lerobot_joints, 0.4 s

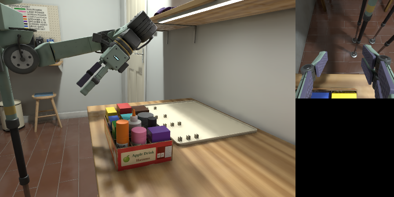R joints -23 101 83 105 32 95 89, 467 -259 967, -70 -5 -71, -7 100 0, 63. Torso joints 616. Base. Camera 495 -831 1082, 26 93 -26, 96 -27 2
{"j1.pos": -23.0, "j2.pos": 101.3, "j3.pos": 82.8, "j4.pos": 105.2, "j5.pos": 32.2, "j6.pos": 94.6, "j7.pos": 89.1, "grip.pos": 53, "t1.pos": 616.2, "forward.pos": 0.0, "left.pos": 0.0, "turn_left.pos": 0.0}

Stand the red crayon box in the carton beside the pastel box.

{"done": true}
